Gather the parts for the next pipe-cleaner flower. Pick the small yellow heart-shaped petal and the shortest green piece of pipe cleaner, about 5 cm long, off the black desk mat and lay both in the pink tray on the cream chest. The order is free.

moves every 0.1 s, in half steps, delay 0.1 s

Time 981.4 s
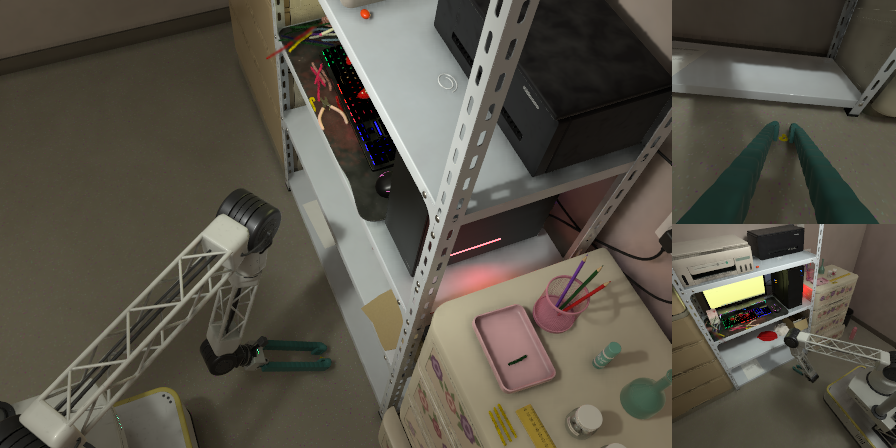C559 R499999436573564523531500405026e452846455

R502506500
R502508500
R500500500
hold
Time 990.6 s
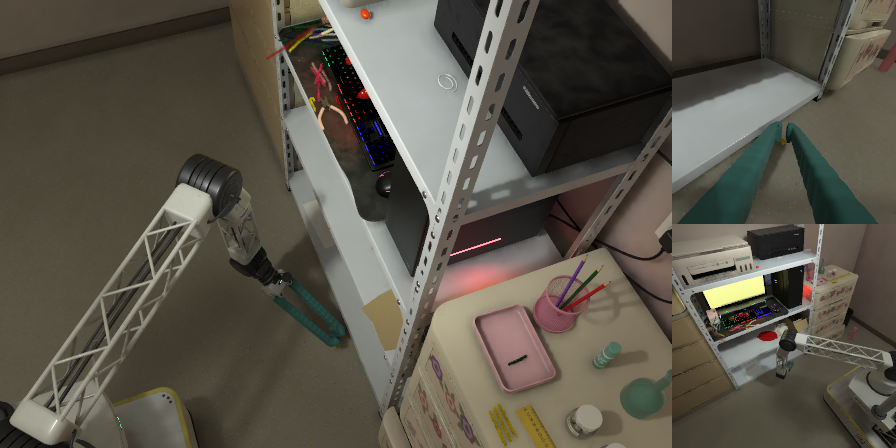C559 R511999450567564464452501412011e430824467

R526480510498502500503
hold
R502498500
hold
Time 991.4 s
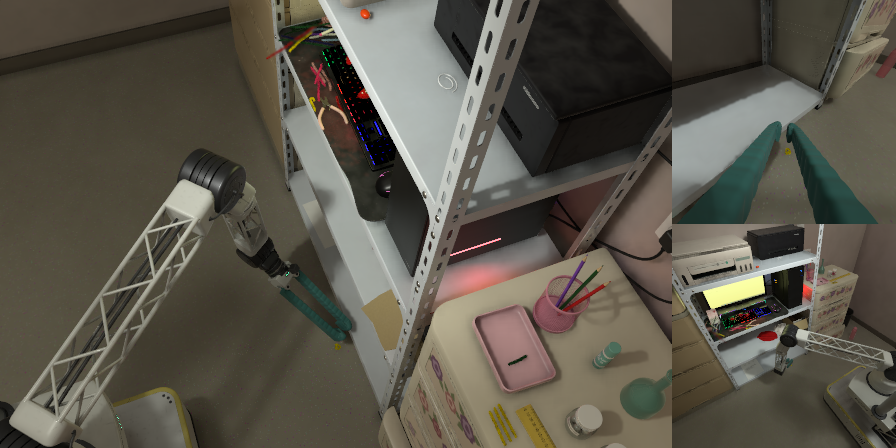C559 R515999451566565463451500413014e432818465

hold
hold
hold
hold
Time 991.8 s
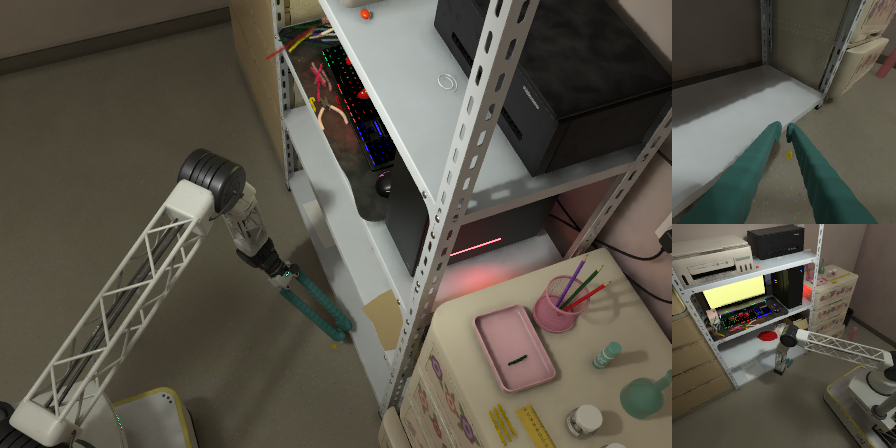C559 R515999451566565463451500413014e432818465

hold
hold
hold
hold
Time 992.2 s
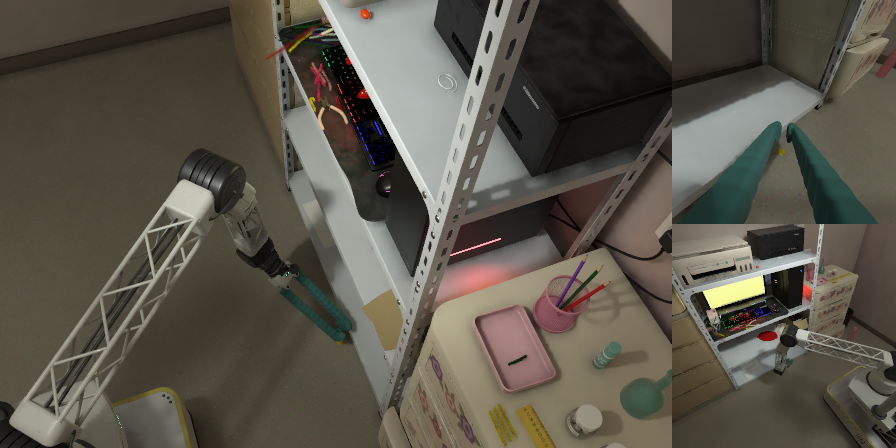C559 R515999451566565463451500413014e432818465

hold
hold
hold
hold
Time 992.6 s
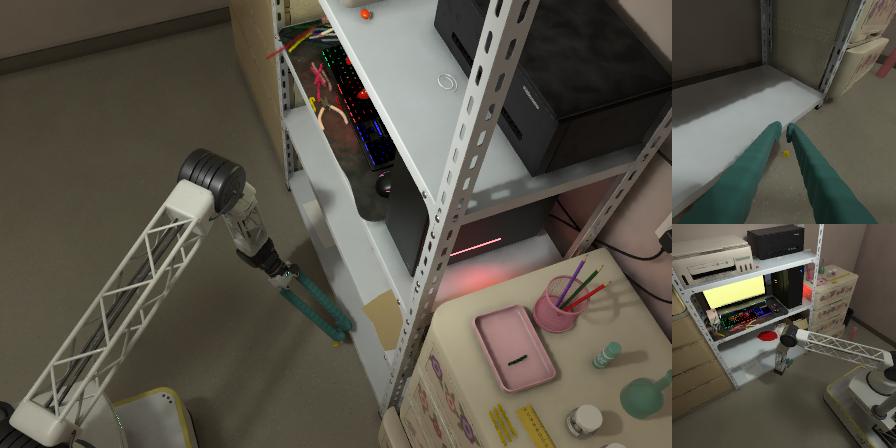C559 R515999451566565463451500413014e432818465

hold
hold
hold
hold
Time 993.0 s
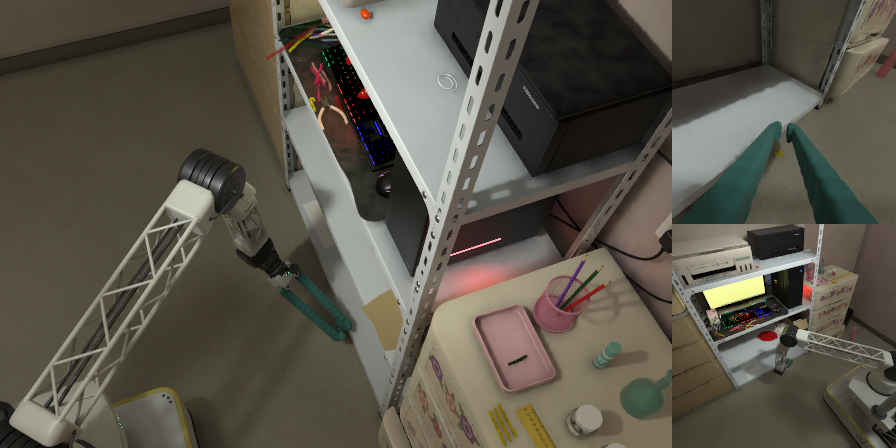C559 R515999451566565463451500413014e432818465

hold
hold
hold
hold
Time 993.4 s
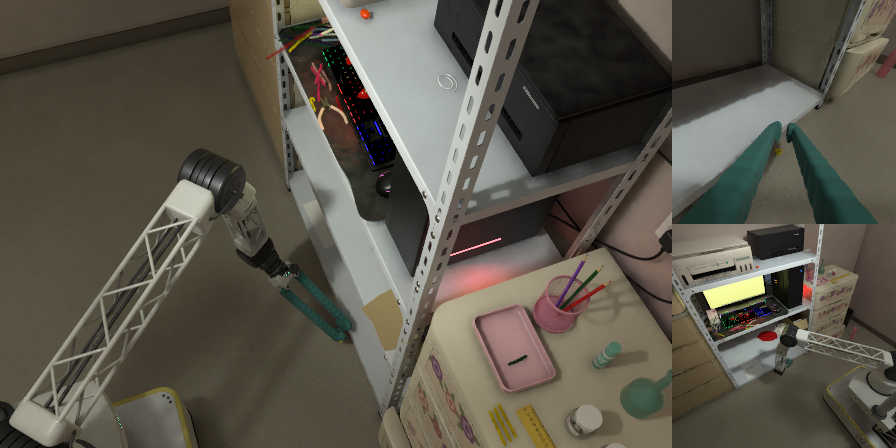C559 R515999451566565463451500413014e432818465

hold
hold
hold
hold
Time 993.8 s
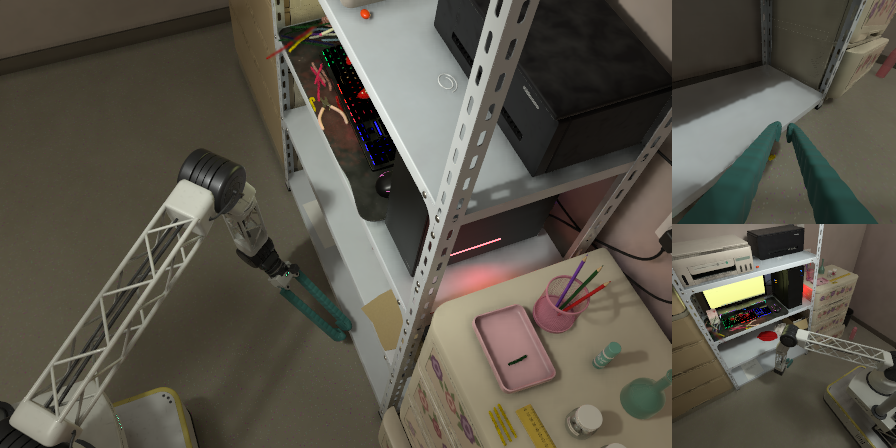C559 R515999451566565463451500413014e432818465

hold
hold
hold
hold
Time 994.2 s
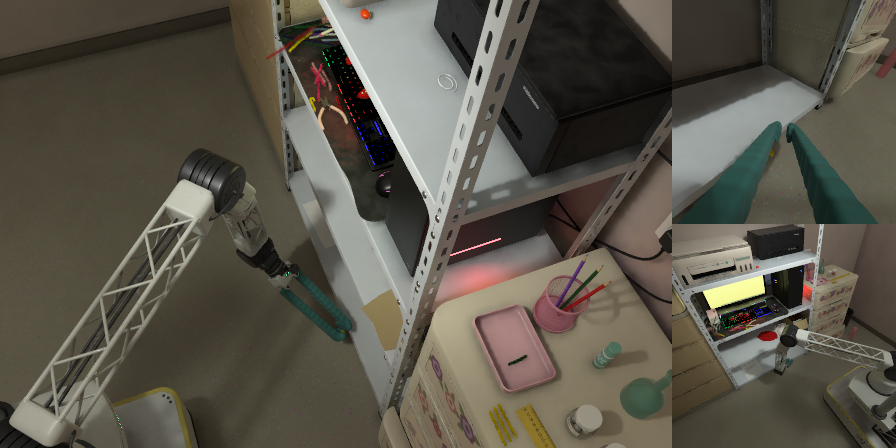C559 R515999451566565463451500413014e432818465

hold
hold
hold
hold
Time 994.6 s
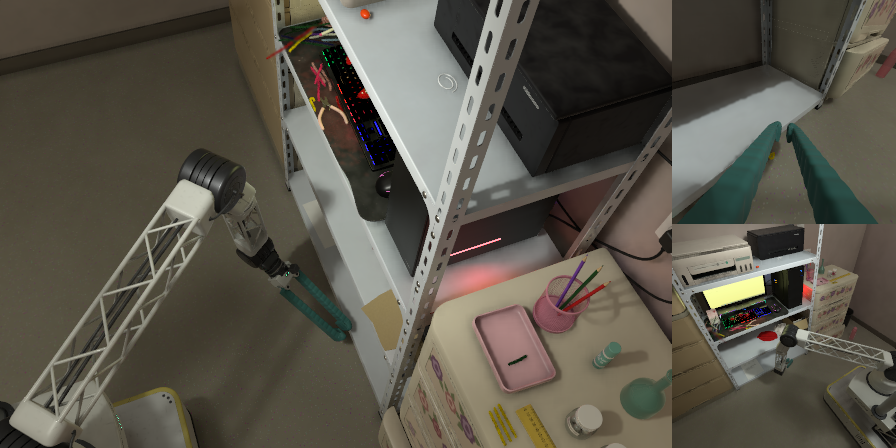C559 R515999451566565463451500413014e432818465

hold
hold
hold
hold
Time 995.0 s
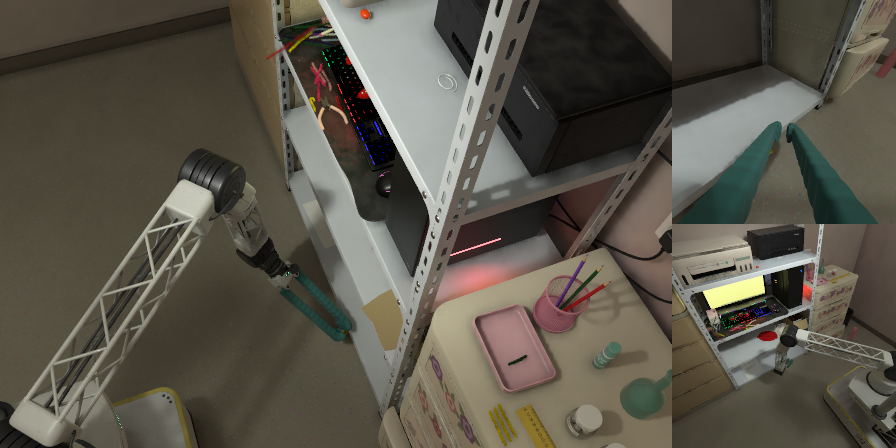C559 R515999451566565463451500413014e432818465

hold
hold
hold
hold
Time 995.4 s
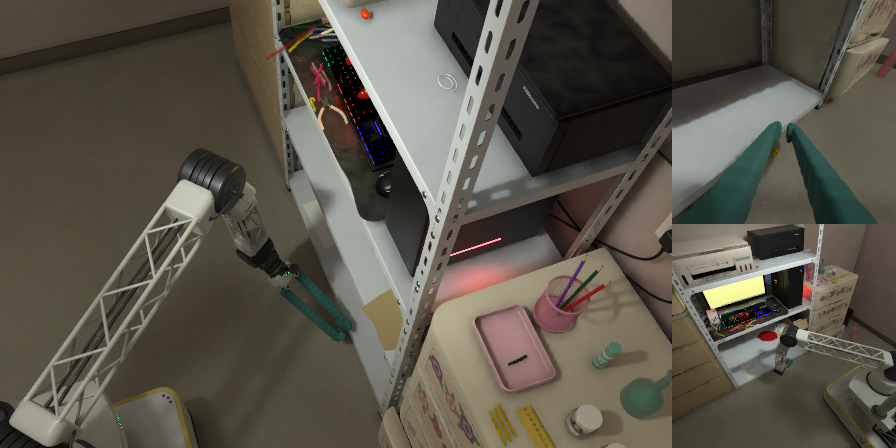C559 R515999451566565463451500413014e432818465

hold
hold
hold
hold
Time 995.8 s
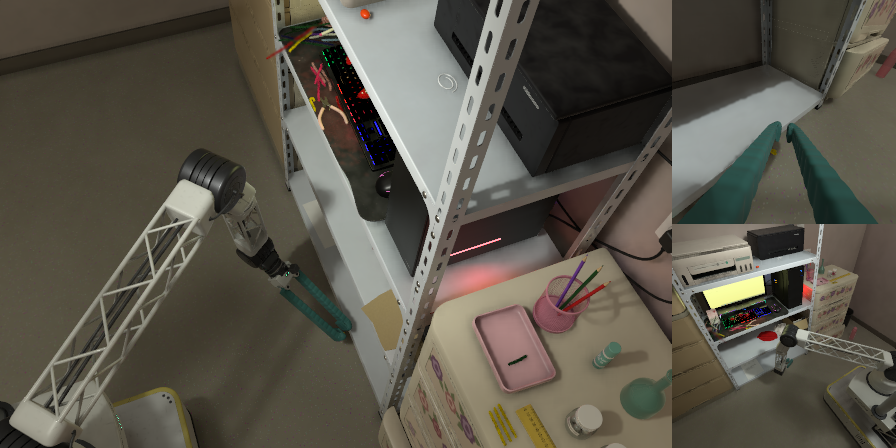C559 R515999451566565463451500413014e432818465

hold
hold
hold
hold
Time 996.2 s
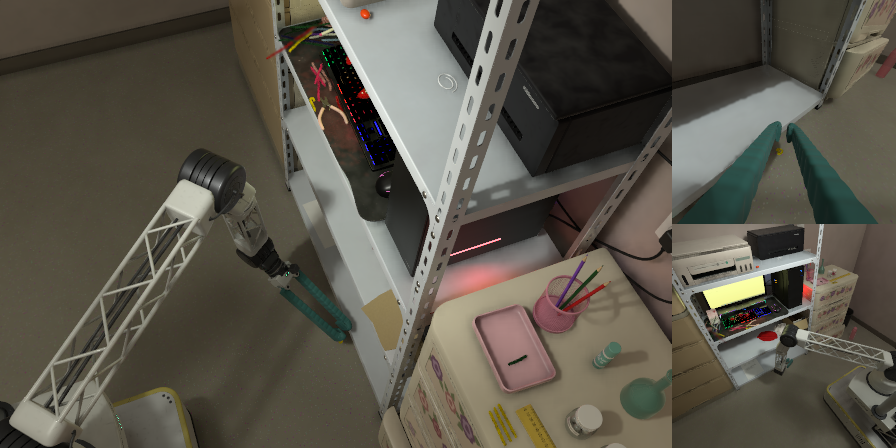C559 R515999451566565463451500413014e432818465

hold
hold
hold
hold
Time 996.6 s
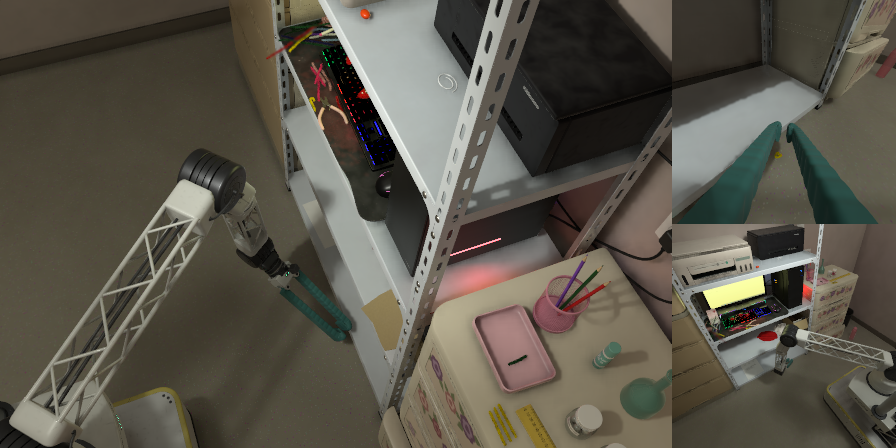C559 R515999451566565463451500413014e432818465

hold
hold
hold
hold
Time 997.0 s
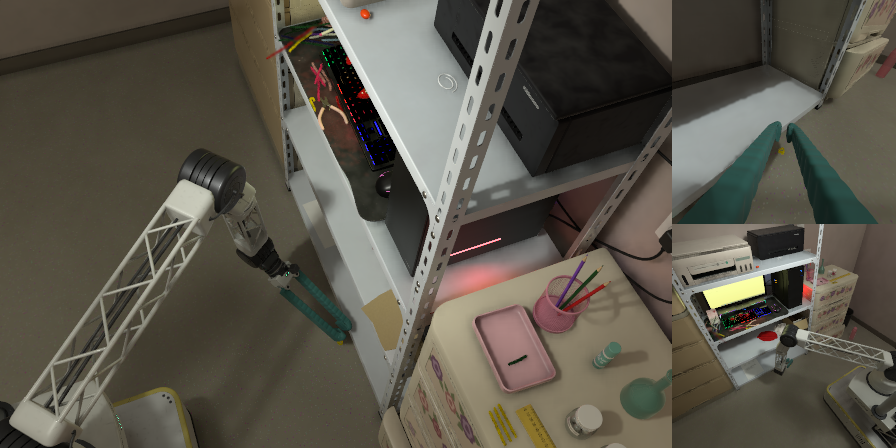C559 R515999451566565463451500413014e432818465

hold
hold
hold
hold
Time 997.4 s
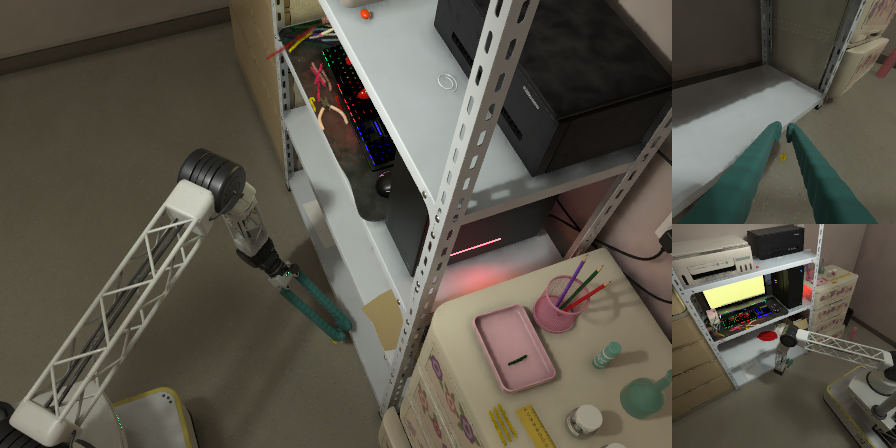C559 R515999451566565463451500413014e432818465

hold
hold
hold
hold
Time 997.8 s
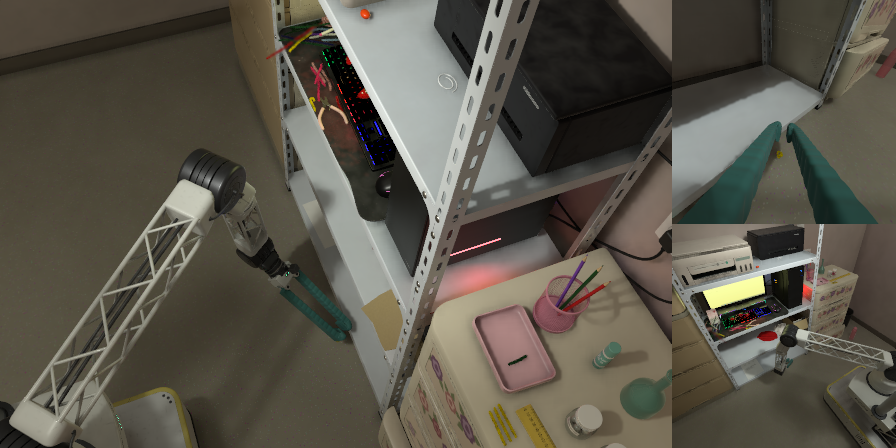C559 R515999451566565463451500413014e432818465

hold
hold
hold
hold
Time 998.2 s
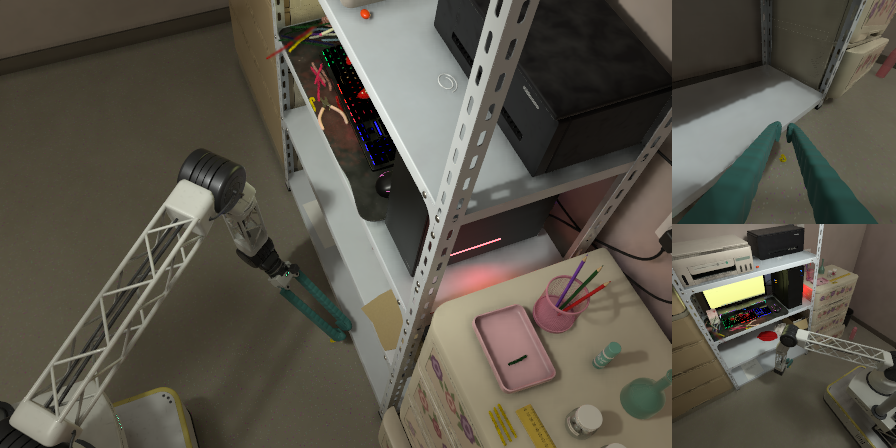C559 R515999451566565463451500413014e432818465

hold
hold
hold
hold
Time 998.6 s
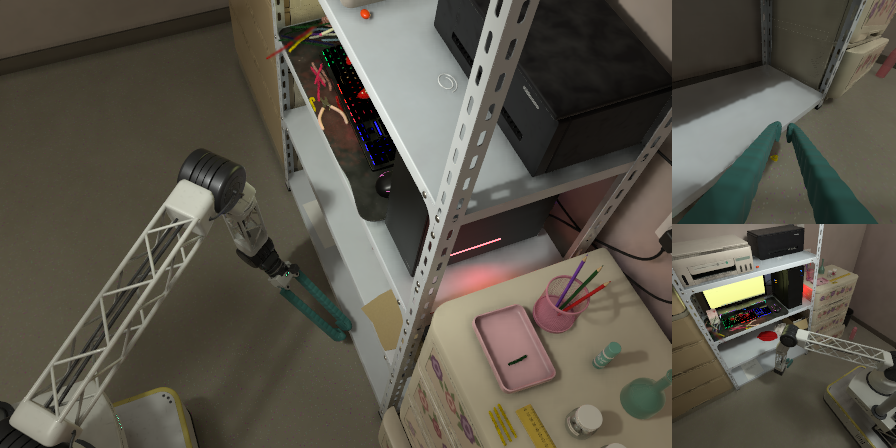C559 R515999451566565463451500413014e432818465

hold
hold
hold
hold
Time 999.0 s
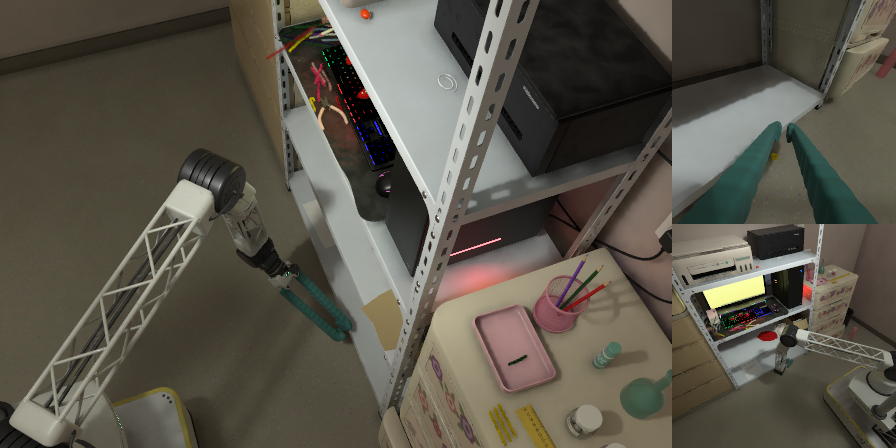C559 R515999451566565463451500413014e432818465

hold
hold
hold
hold
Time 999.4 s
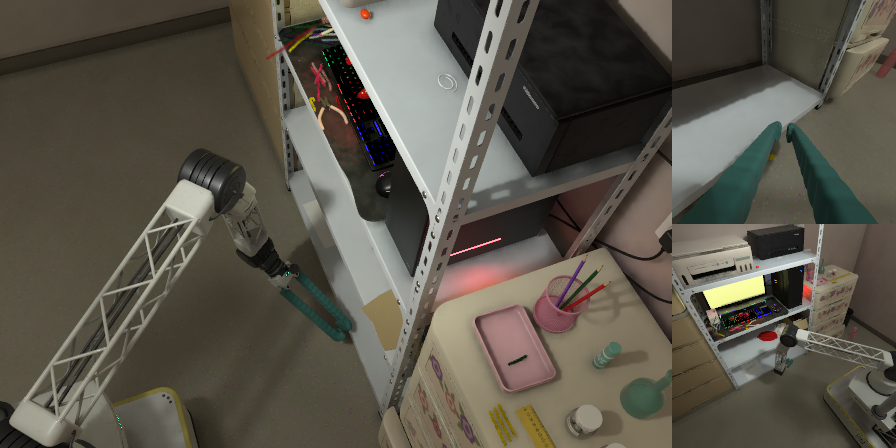C559 R515999451566565463451500413014e432818465

hold
hold
hold
hold
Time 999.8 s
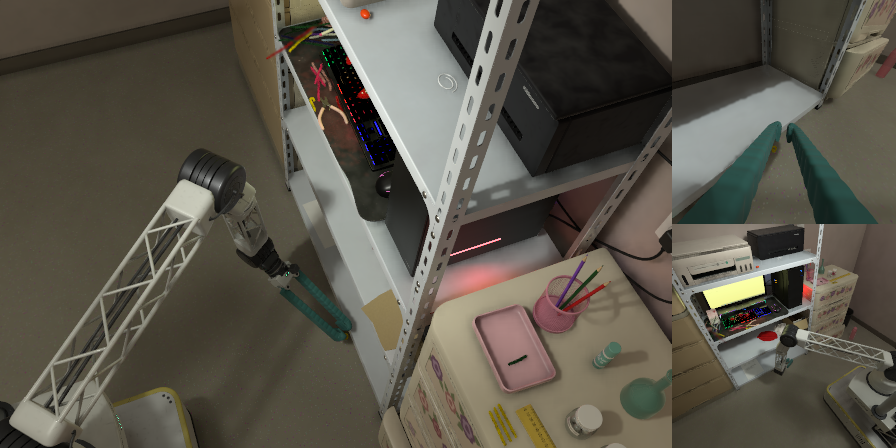C559 R515999451566565463451500413014e432818465

hold
hold
hold
hold
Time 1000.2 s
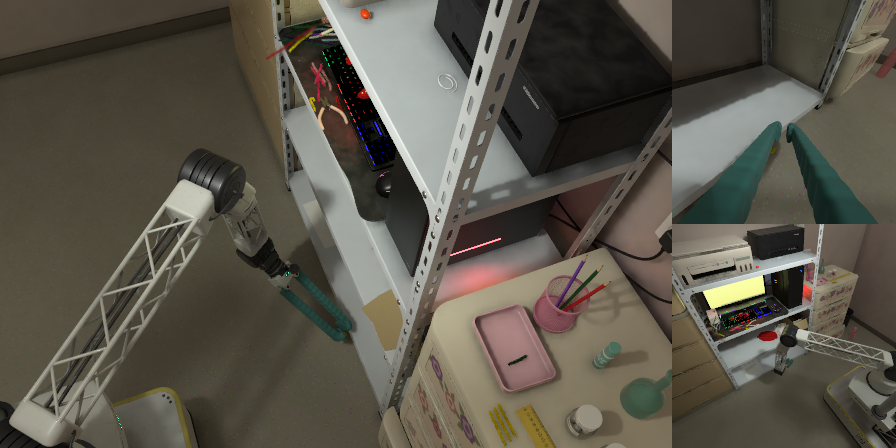C559 R515999451566565463451500413014e432818465

hold
hold
hold
hold
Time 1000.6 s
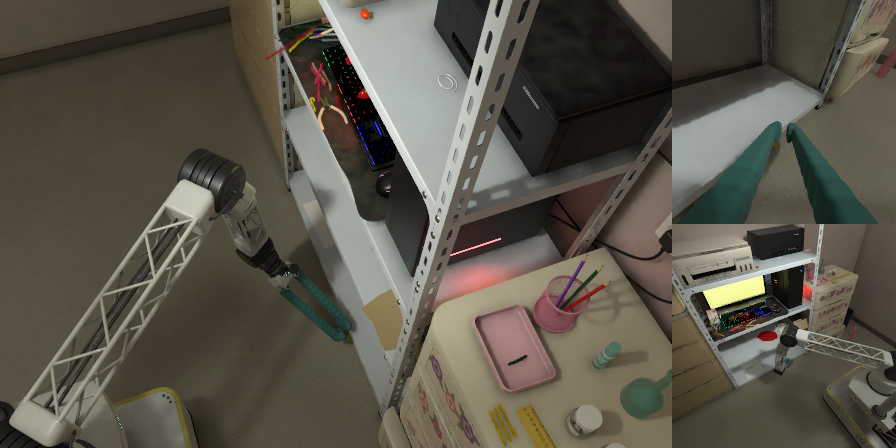C559 R515999451566565463451500413014e432818465

hold
hold
hold
hold
